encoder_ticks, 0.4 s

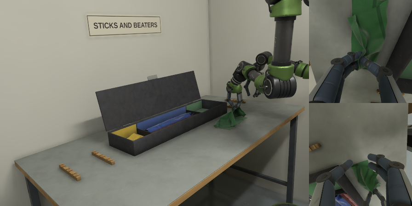R joints 0 -17 125 -6 -69 -163, 412 -219 932, 0 8 -100, -97 26 2, 35, tips 0 -27 145, 12 25 146, -12 25 146. L joints -41 -3 105 -27 -73 -132, 424 -23 895, 0 -5 -100, 100 8 0, 0, tips 0 4 145, 12 -3 147, -12 -3 146. Torso joints 716. Base. Camera -291 1261 1295, 72 -65 -24, -68 -72 -8
2044,1850,3472,1975,1263,195,35,0,-27,145,12,25,146,-12,25,146,1581,2014,3248,1745,1223,543,0,0,4,145,12,-3,147,-12,-3,146,716,0,0,2048

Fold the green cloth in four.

2044,1849,3472,1975,1263,195,35,0,-26,145,12,25,146,-12,26,146,1549,1988,3245,1680,1263,594,1,0,-24,127,12,21,133,-12,20,132,716,0,0,2048
